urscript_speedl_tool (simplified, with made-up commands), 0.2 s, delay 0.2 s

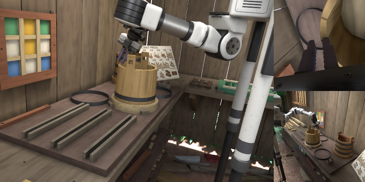R -62 182 1126, -39 91 14, 85 41 -33, 14. Base. Camera 430, 3 29 96, 100 -10 0

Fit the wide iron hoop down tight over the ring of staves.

speedl(in_tool([0.002, -0.015, -0.060, -0.24, -0.21, -0.25]), a=5)
rq_move(223)
set_base([0.000, 0.000, 0.00])
